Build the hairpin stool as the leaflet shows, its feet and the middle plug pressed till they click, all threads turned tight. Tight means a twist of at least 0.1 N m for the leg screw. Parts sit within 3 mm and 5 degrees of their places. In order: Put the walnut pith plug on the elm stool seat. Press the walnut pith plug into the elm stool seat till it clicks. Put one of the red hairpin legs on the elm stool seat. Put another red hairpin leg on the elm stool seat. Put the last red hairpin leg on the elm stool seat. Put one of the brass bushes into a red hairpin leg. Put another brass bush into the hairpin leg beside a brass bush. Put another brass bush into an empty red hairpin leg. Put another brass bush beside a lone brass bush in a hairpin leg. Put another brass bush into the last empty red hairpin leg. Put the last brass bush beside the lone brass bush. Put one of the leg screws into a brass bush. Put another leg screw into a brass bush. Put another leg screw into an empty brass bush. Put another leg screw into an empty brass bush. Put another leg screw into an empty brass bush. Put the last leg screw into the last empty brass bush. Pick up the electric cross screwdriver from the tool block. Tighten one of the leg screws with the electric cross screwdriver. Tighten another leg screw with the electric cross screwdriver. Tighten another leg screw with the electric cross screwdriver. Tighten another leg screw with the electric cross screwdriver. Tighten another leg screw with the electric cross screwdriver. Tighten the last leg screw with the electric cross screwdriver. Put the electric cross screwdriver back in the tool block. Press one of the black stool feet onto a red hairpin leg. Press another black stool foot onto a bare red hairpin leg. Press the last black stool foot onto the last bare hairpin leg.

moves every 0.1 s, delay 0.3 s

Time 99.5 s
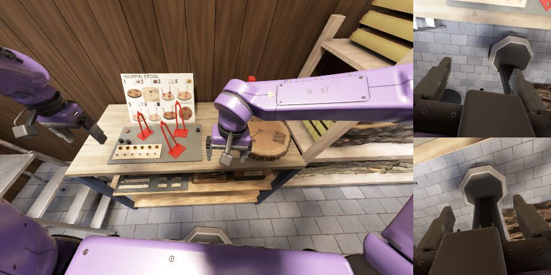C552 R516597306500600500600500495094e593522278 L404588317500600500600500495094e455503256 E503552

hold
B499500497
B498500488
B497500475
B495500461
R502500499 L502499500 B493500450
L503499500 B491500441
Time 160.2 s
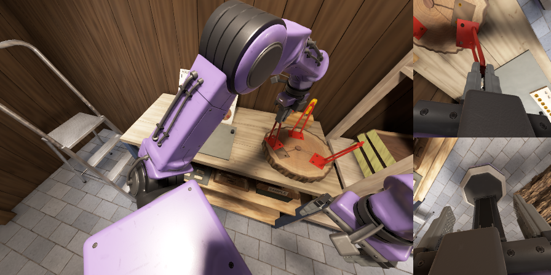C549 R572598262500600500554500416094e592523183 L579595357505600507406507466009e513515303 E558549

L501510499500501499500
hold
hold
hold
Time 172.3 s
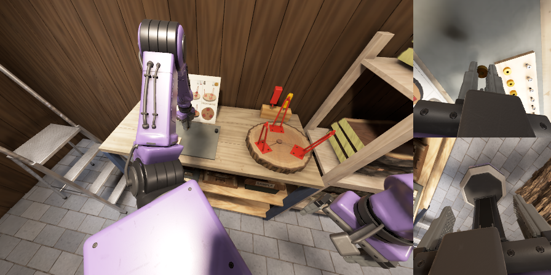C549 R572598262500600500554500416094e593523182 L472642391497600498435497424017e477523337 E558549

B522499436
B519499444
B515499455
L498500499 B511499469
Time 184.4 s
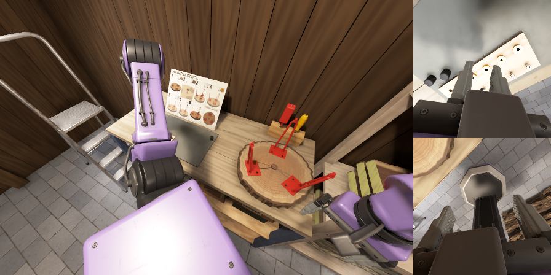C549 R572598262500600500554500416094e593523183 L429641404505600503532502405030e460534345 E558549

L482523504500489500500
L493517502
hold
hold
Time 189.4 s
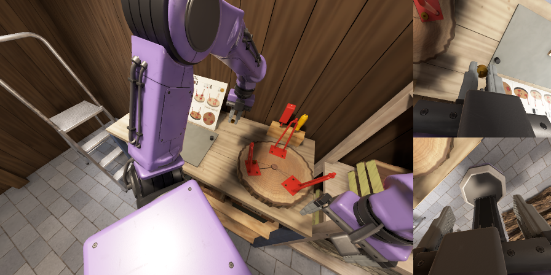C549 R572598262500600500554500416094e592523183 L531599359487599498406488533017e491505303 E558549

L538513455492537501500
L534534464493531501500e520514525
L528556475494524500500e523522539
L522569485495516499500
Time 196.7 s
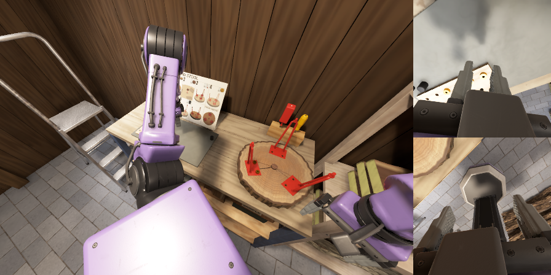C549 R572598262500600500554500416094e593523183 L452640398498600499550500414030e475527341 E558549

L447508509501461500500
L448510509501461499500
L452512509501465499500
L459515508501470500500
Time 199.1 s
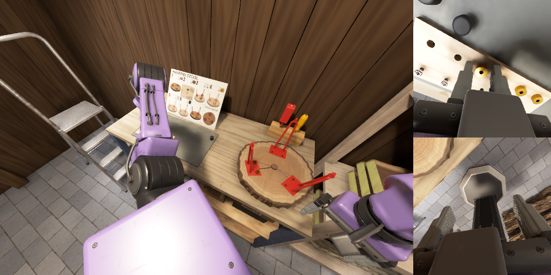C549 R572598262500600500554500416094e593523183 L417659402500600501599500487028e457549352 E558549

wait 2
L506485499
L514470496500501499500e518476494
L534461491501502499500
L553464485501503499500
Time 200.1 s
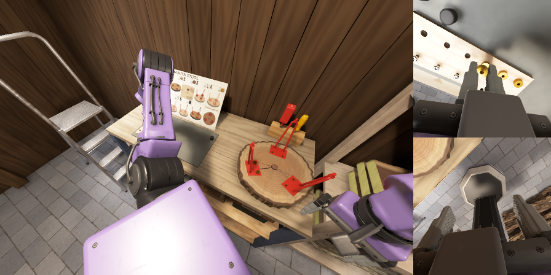C549 R572598262500600500554500416094e593523183 L430647399500600502599500485017e470535347 E558549

L579486483500504499500
L580486485501505499500e544484472
L580486486501505499500e543488471
L580487487501505499500e541491470
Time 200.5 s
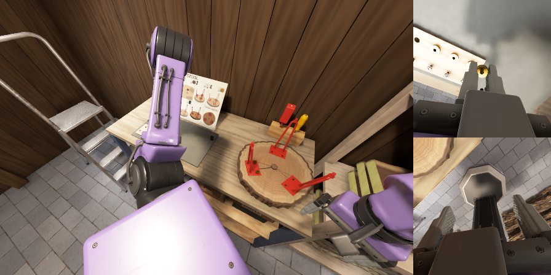C549 R572598262500600500554500416094e593523183 L453641393501600504598500480017e482526340 E558549

L580486487501505499500e538493469
L580486485501505499500e536495468
L579486482501505498500e534496465
L578487478501504498500
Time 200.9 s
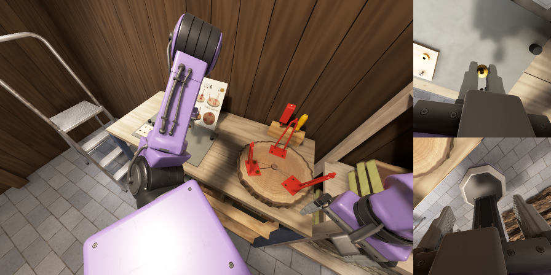C549 R572598262500600500554500416094e592523183 L481636389501600505597500474017e497521330 E558549

L577487475501504499500
L576486472502504499500
L575486471502505499500
L575487471501505499500
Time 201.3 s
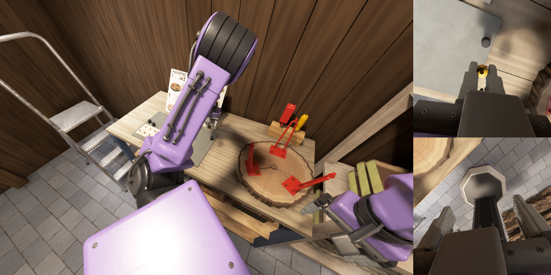C549 R572598262500600500554500416094e593523183 L509631383503600507595500469017e510520317 E558549

L576491473501505499500e514504477
L577496475501505499500e508504491
L577506478502505499500e510510500
L576515480502505498500e515518507
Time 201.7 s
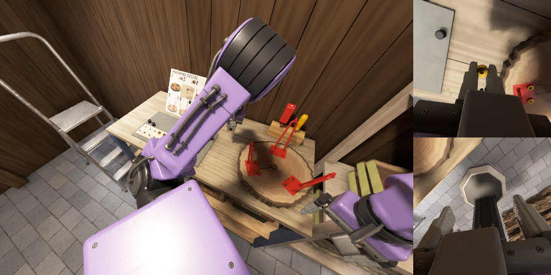C549 R572598262500600500554500416094e593523183 L539626372503600509593500463017e521521302 E558549

L573527481502505498500e522528509
L570533482501504499500e524534511
L562536484501504499500e526539510
L553535486501503499500e521537511
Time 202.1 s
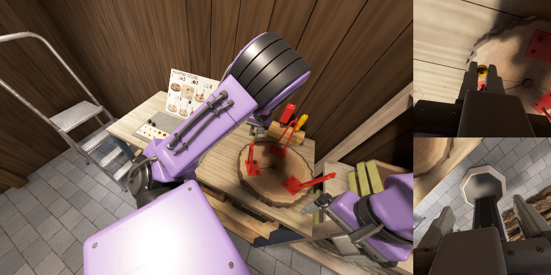C549 R572598262500600500554500416094e593523183 L562627365504599511591501458017e524524302 E558549

L536533491e515531510
L520529496501501499500
L507519500
L502509501
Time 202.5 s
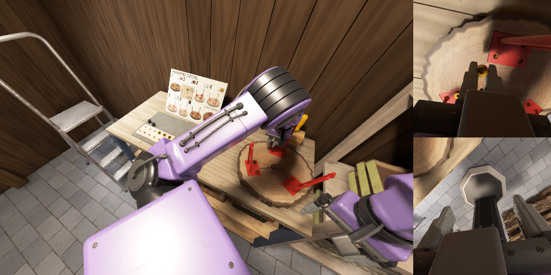C549 R572598262500600500554500416094e592523183 L587641359505599512588501453017e534540306 E558549

hold
hold
L499505501500500499500
L499509502
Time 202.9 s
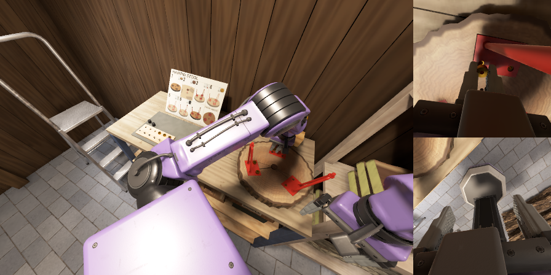C549 R572598262500600500554500416094e593524183 L590647358506599513588501453017e535544307 E558549

L499512502
L500510502
L500508501
L500505501
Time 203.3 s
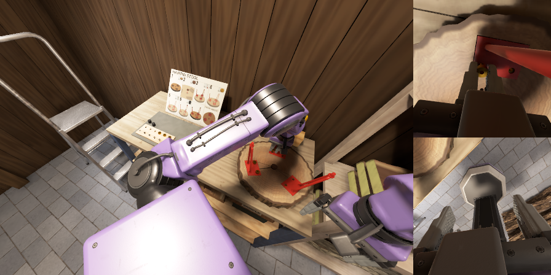C549 R572598262500600500554500416094e593524183 L590649359507599512588500453017e535544308 E558549

L500504499
L501502498
L500501498
L498501499
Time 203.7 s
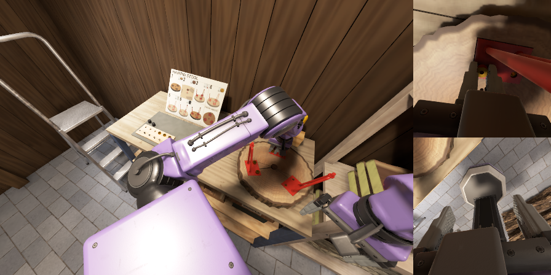C549 R572598262500600500554500416094e593524183 L590652359507599513588500453017e536547309 E558549

L498501498499500500500
L499501498498500501500
L501501499494500503500
L501502501491500505500
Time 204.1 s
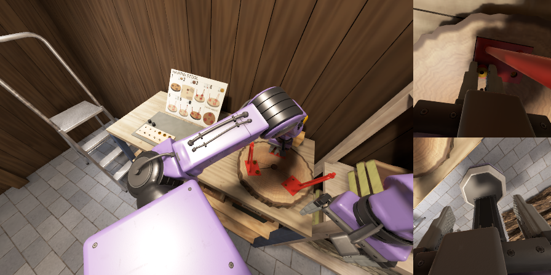C549 R572598262500600500554500416094e593524183 L590652359507599513588500453017e536546309 E558549

hold
hold
hold
L500501501500500500500
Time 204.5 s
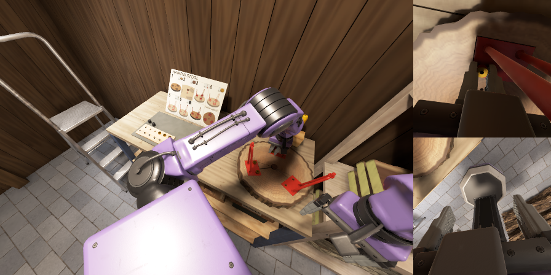C549 R572598262500600500554500416094e593524183 L590653359502600504588500453017e536550313 E558549

hold
hold
L500501500500500500513
hold
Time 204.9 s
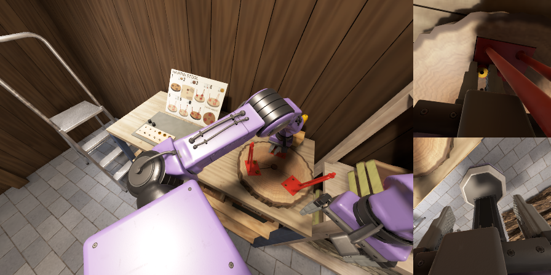C549 R572598262500600500554500416094e593524183 L590653359502600504588500453017e536550313 E558549

hold
hold
L500498500
L498486501
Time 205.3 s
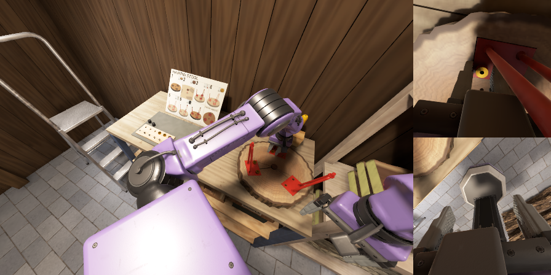C549 R572598262500600500554500416094e593524183 L590653359502600503588500453030e536550313 E558549

L494472502500498500500
L479465505500492500500
L460467509499486500500
L443472514499479499500
L433476517499476499500
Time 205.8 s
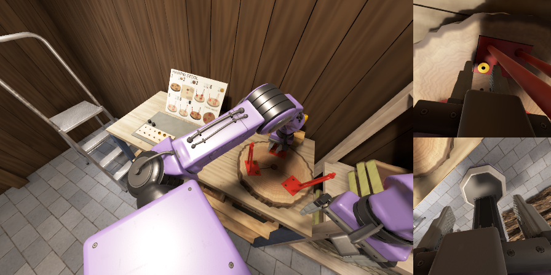C549 R572598262500600500554500416094e592524183 L587646359502600504590500456030e533544312 E558549

L427481518499473500500
L426484518499473500500
L425488518498472500500
L425492519499472500500
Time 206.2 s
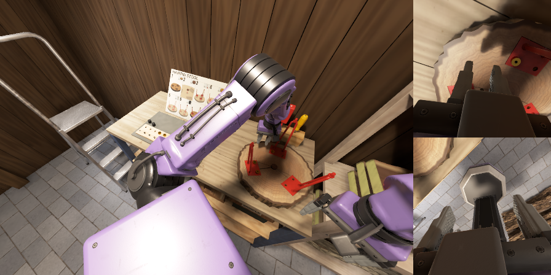C549 R572598262500600500554500416094e593524183 L566637365503600503598498481030e524529312 E558549

L424497520499472500500e477486509
L424502521499472500500
L425505523499472500500
L426506524499472501500
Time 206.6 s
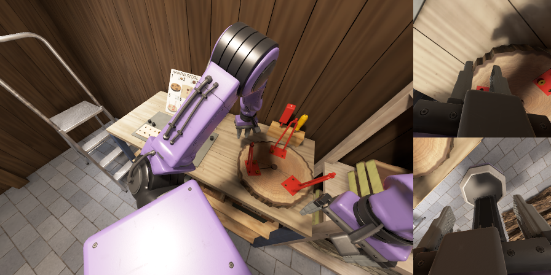C549 R572598262500600500554500416094e593524183 L543633370502600503599497511030e516522313 E558549

L426507525499473501500
L426507524499473501500
L426507522499473500500
L425507519500473500500
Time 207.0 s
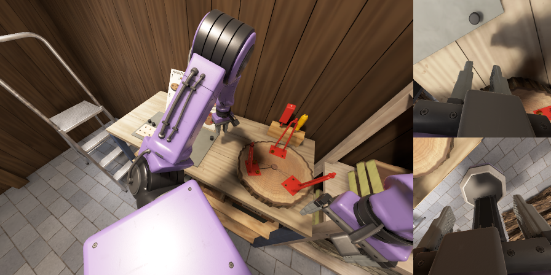C549 R572598262500600500554500416094e593524183 L513635379502600502588498547030e506519321 E558549

L424506516500473500500
L424507513500473501500
L424507512499473501500
L424507512500473501500
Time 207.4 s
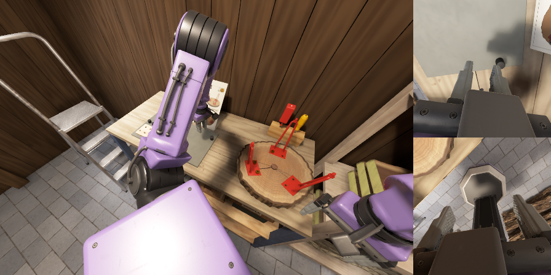C549 R572598262500600500554500416094e593524183 L490637385502600501571498571030e498520328 E558549

L424507514500473501500
L424508515500473501500
L425510517500473501500
L428513517500474500500
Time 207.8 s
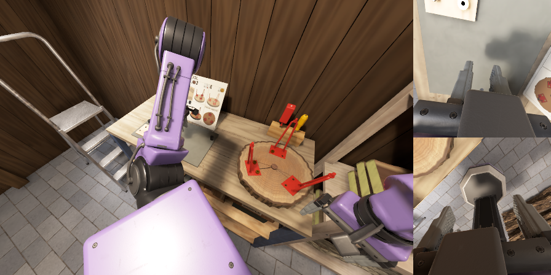C549 R572598262500600500554500416094e593524183 L463640389501600501544499590030e487523336 E558549

L437515516500477500500
L448518513500481501500
L467521509500487501500
L482522505
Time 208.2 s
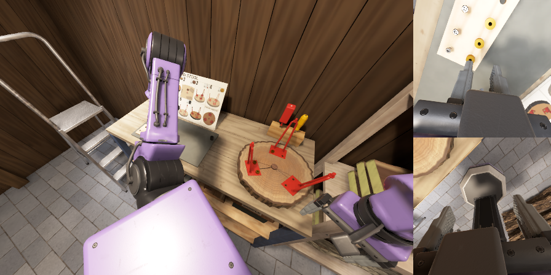C549 R572598262500600500554500416094e593524183 L435644396501600500509500600030e472533346 E558549

L495516502
hold
hold
hold
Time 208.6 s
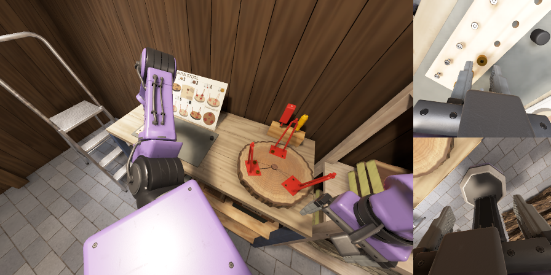C549 R572598262500600500554500416094e593524183 L426651398501600500497500600030e466540349 E558549

hold
L501508500500499500500
L501516500
L500519499
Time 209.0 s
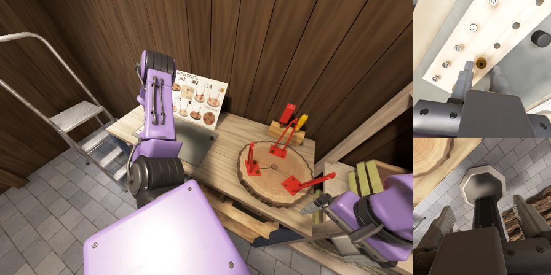C549 R572598262500600500554500416094e593523183 L425652398500600500497500600030e466541350 E558549

L500516500
L500509500
hold
hold
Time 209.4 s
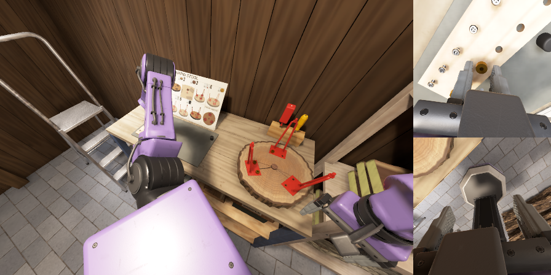C549 R572598262500600500554500416094e593523183 L426657397500600500496500600030e465544351 E558549

hold
L500500500500500500471
L500500500
hold
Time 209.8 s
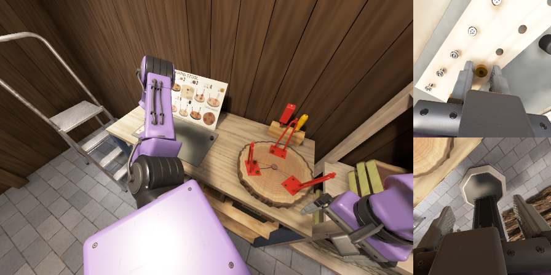C549 R572598262500600500554500416094e593523183 L426659398500600500496500600030e464545351 E558549

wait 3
L506484498500502500500e511489496
L515470496500505500500
L534461491501511500500
L553464486501518500500
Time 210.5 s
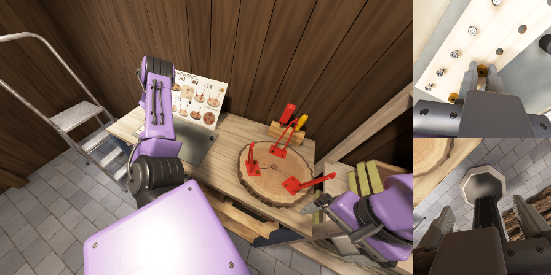C549 R572598262500600500554500416094e593524183 L426659398500600500497500600017e465544351 E558549

L568472482501523500500
L576479482501526500500
L579484484501527499500
L580486488501528499500
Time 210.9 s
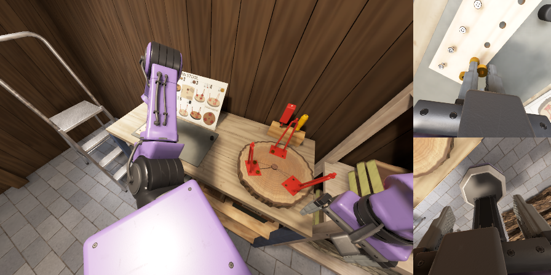C549 R572598262500600500554500416094e593523183 L439646395500600502512498599017e476531344 E558549

L581487491501527499500
L581487492501527500500
L582487491501526500500
L581487488502526500500
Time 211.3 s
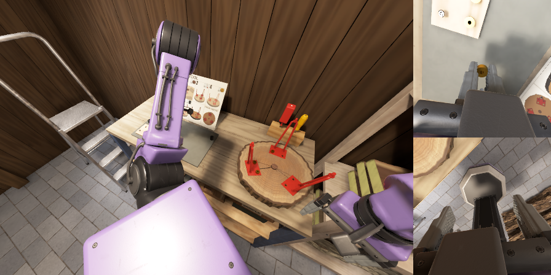C549 R572598262500600500554500416094e593523183 L463641390501600503539496592017e486524337 E558549

L580487484502526500500
L579487480502525500500
L577487476502525500500
L576487472502525500500
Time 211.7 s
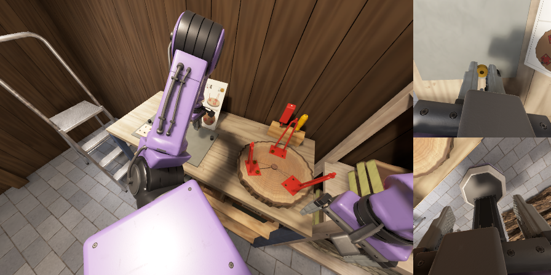C549 R572598262500600500554500416094e592523183 L495636387502600505569495572017e500519325 E558549

L575487469502526500500e524497468
L575489467502527500500e524500468
L575493468502527501500
L576498469502528501500
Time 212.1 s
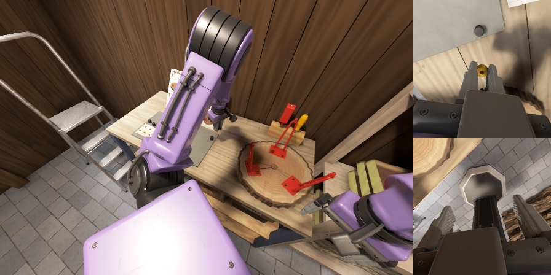C549 R572598262500600500554500416094e593523183 L519632380503600507586494551017e508518317 E558549

L576505473502528501500
L577511476502527501500
L577516478503526501500
L578519479503526501500
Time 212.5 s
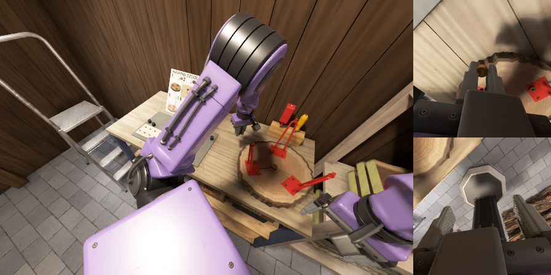C549 R572598262500600500554500416094e593523183 L549629368504600509599495515017e519520305 E558549

L577520479503526501500e527536503
L575520480503525501500e525540507
L567519483503523501500
L556519487502519500500
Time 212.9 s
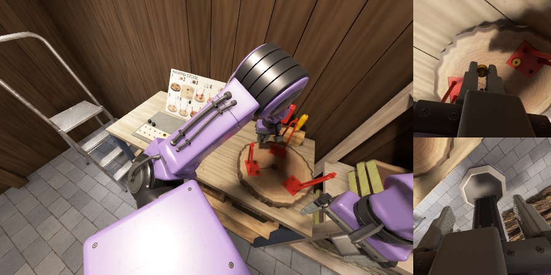C549 R572598262500600500554500416094e593523183 L572634361504599510599497487017e527528304 E558549

L538520492502513500500
L522521496501507499500
L509516499
hold
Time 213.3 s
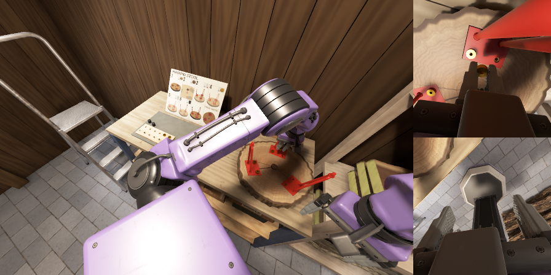C549 R572598262500600500554500416094e592523183 L598641354505599512590500457017e536546306 E558549

hold
L499499501500500500500
hold
L499500500
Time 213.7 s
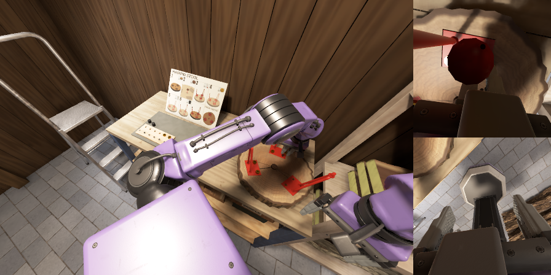C549 R572598262500600500554500416094e592523183 L602646353506599512589500454017e538549307 E558549

L499506500
L499511500
L499513500
L499511501
